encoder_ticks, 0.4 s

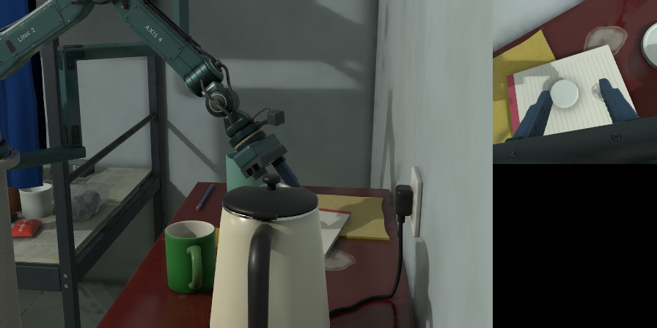R joints -43 52 88 10 2 -168, 521 418 879, 57 29 -77, 45 -89 0, 63. Camera 1457 -389 1292, -77 58 -27, 60 80 0
1559,2636,3047,2164,2066,139,63

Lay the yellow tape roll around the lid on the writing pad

1627,2555,3181,2159,2067,149,63
